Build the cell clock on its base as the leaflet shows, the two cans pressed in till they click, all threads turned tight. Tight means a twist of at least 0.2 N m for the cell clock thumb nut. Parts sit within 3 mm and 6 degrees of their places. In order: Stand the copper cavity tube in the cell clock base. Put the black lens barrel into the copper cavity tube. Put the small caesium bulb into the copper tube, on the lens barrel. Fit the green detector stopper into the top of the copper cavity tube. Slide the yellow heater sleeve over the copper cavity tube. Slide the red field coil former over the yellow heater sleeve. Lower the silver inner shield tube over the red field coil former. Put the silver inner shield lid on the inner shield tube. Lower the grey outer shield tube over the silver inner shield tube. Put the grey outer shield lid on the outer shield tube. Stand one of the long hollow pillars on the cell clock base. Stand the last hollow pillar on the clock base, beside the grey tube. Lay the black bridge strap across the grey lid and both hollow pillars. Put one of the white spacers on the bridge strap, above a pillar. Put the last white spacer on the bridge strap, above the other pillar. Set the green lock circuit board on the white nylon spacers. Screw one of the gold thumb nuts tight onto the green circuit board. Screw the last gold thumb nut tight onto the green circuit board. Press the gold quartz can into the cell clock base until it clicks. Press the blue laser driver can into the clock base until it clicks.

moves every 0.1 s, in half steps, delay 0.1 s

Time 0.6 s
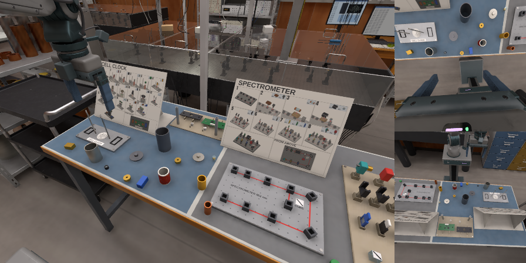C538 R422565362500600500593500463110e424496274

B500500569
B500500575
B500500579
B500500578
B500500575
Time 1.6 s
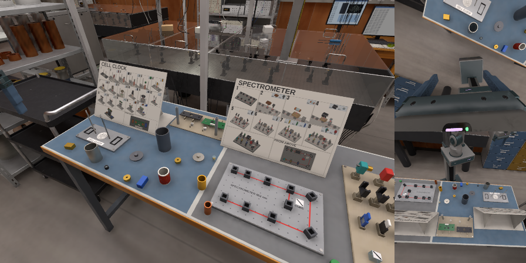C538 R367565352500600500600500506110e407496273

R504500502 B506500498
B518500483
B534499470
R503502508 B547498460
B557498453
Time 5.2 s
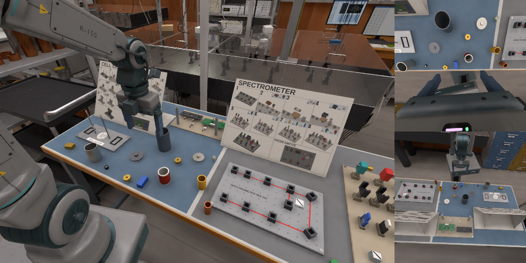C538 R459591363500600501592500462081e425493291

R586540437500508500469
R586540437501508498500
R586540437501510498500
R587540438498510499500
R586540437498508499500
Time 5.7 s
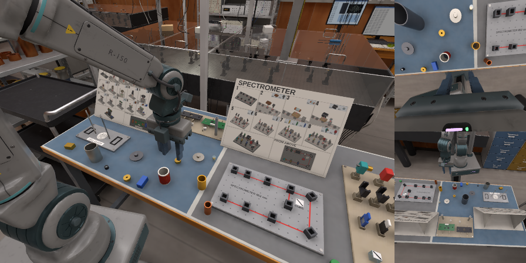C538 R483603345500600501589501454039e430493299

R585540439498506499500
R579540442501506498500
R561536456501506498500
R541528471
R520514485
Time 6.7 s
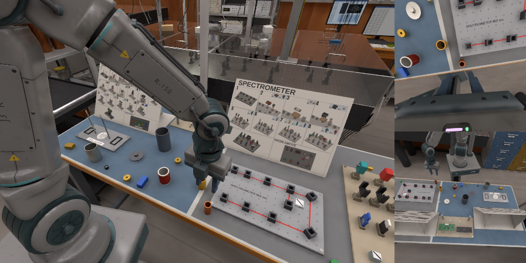C538 R504614330500600500586500449039e441496314

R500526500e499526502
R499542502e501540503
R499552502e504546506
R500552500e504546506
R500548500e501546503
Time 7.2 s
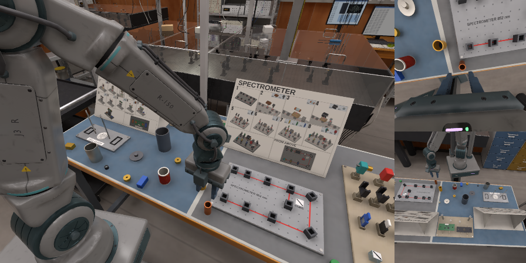C538 R504625330500600500586500449039e441505315

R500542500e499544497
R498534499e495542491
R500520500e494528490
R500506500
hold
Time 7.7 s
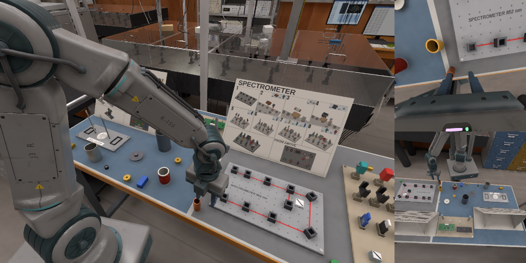C538 R504632330500600500586500449039e440513314

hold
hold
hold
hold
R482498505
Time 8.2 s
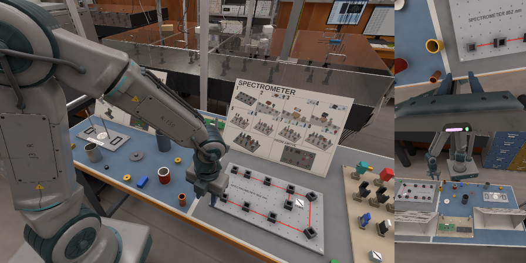C538 R504631330500600500586500449039e440513314

R459498511
R432496523
R416498528
R424502526
R445506518
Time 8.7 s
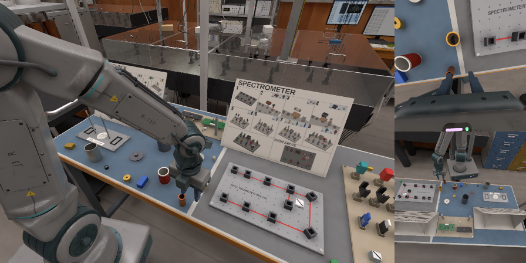C538 R489631335500600500586500449039e434511306

R473506509
hold
R498500499
R500500500
R500502500
R499514502
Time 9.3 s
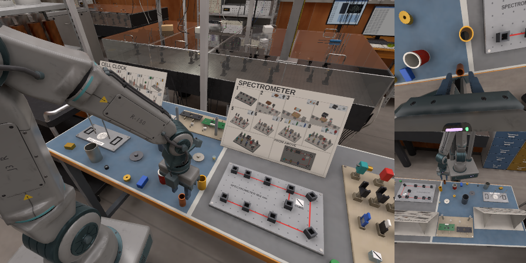C538 R484632336500600500586500449039e432511303

R499528502
R501538503
R502536501
R501522498
hold
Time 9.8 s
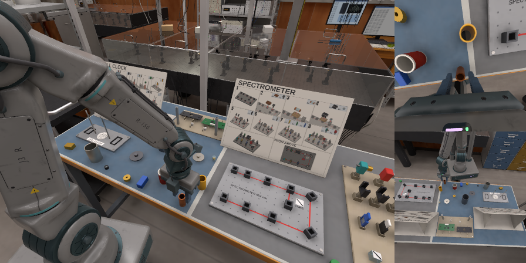C538 R484639337500600500586500449039e435512311

R500500500
R500500500498500499478
hold
hold
hold
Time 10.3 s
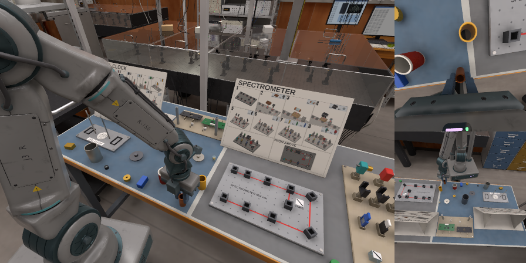C538 R484639337500600499586499449022e435512311

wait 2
R499480502
R496462505
R478446518502496501500
R459444536500492500500
R438450555500486500500
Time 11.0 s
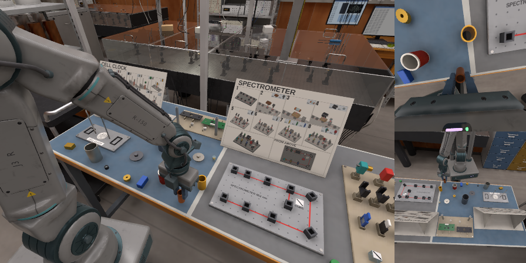C538 R482632339500600500587500450022e430510300

R424460566500480500500
R416466573499478502500
R414468574499478502500
R414470574501476503500
R415472575502474501500
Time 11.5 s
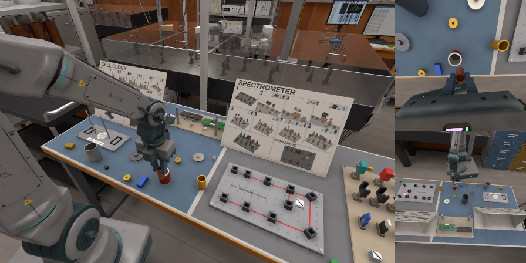C538 R462622356501600499594499466022e427510294

R415472577502474501500
R415472577499474502500
R415472577499474502500
R415472577499472502500
R413472576502472501500
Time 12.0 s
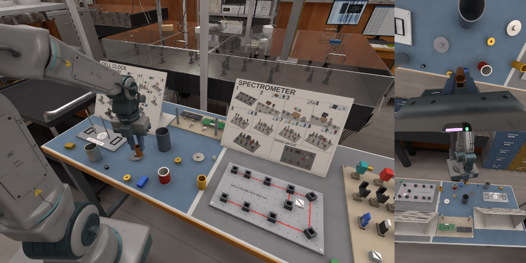C538 R442615373500600499599499486022e426510300

R415472575502472501500
R415472575502474501500
R415472575500474500500
R415472575500474500500
R415472575500474500500
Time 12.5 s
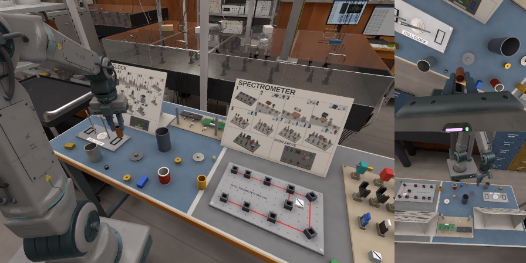C538 R420608392501600499599499510022e422511313

R415472575499476502500
R415472577501476503500
R415476575502476501500
R419482572502478501500
R428498563500482500500
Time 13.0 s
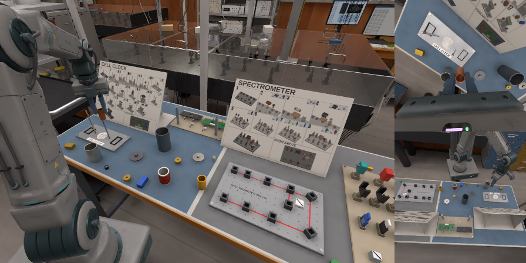C538 R396601413500600499594500534022e415517333

R442518552500486500500e467530555
R461552535500490500500
R474582523502494501500
R484602515502496501500
R488604512
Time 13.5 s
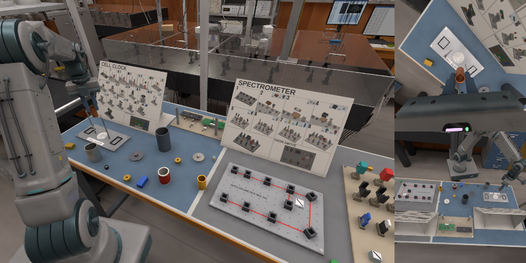C538 R384613423500600499590500543022e409525345

R492586507500498500500
R496560505
R499528502
R500508500
hold
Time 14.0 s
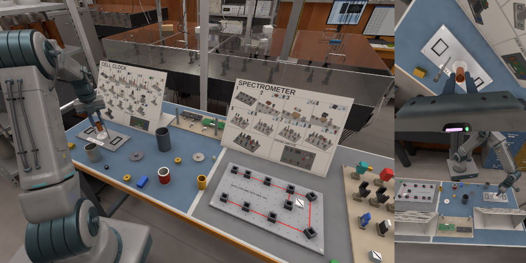C538 R382629425500600499590500544022e407529351

hold
hold
R499512497
R500524496502500501500
R500528496
R502522496
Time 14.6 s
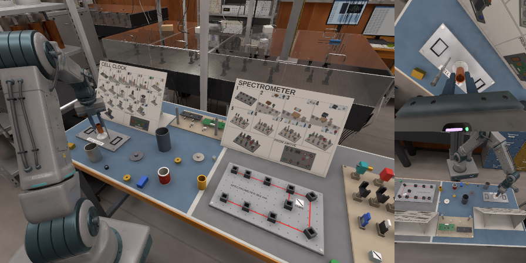C538 R382632424500600500590500544022e407529351

R501512498
hold
hold
R500502500500500500510
R500502500500500500508
hold
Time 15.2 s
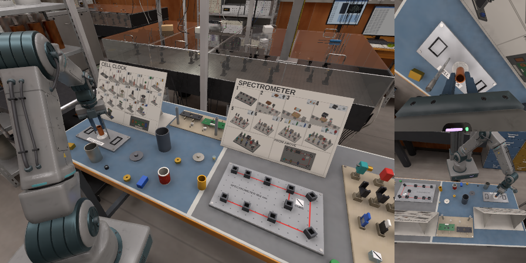C538 R382634424500600500590500544026e407529352

hold
R500488500
R500472500
R499444497
R500420491
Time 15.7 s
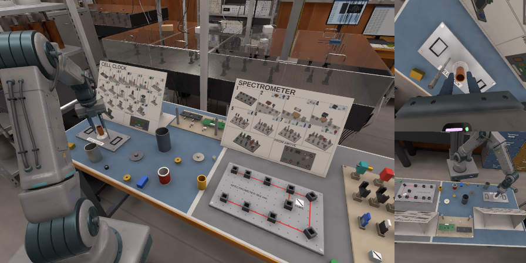C538 R382632424500600500590500544030e407529351

R496414480
R492430465
R491460445
R492488419
R498510402
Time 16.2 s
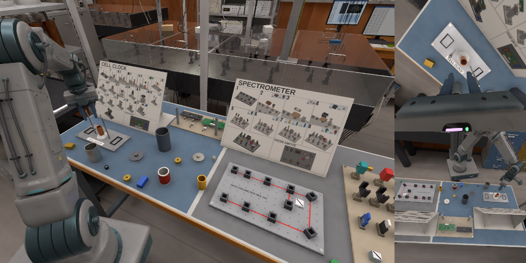C538 R381615417500600500590500544030e409522340

R510524396
R526536399
R543540405
R557544414
R567546424
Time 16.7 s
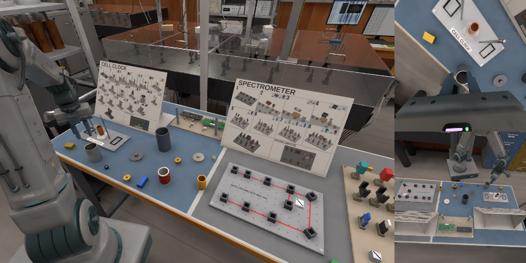C538 R385621392500600501590500544030e414514323

R572554437
R570562451
R556564467
R536554480
R518536491
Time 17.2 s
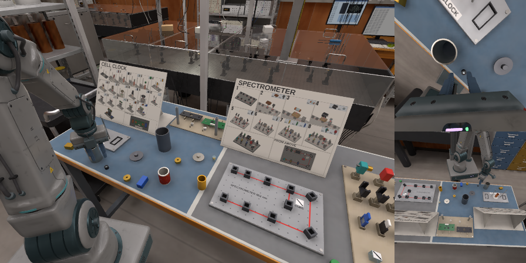C538 R403637377500600500590500544030e418513319

R508516497
hold
hold
R498500499
R498506499
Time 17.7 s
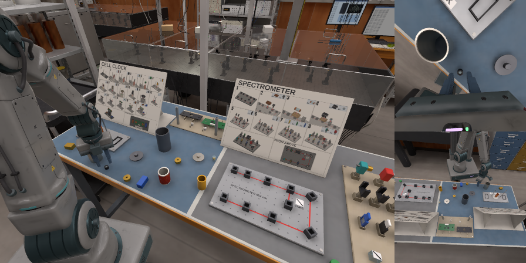C538 R405640376500600500590500544030e418513321

R498516499
R500524500
R500528500
R502522501
hold
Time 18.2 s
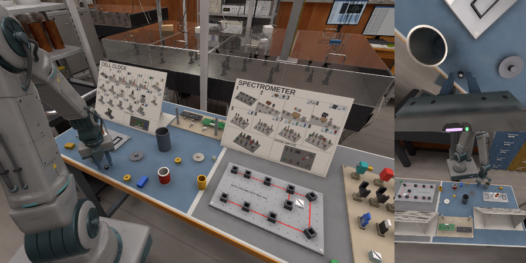C538 R404645376500600500590500544030e417514325

R500502500
hold
R500500500500500500481
hold
hold
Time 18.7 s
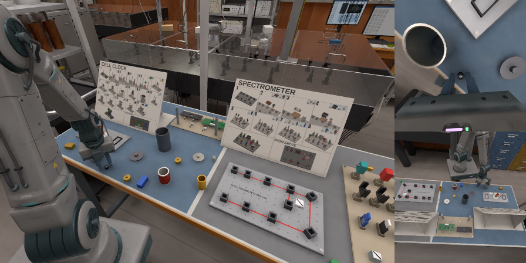C538 R404646376500600500590500544015e417515326

hold
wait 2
R500480500
R497458501
R486428507
R472412513
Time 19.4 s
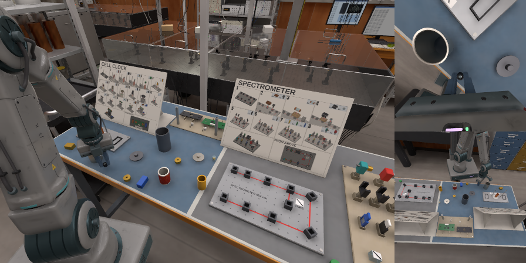C538 R404640377500600500590500544015e418514323

R455412525
R446426534
R442456543
R442480552
R440498569
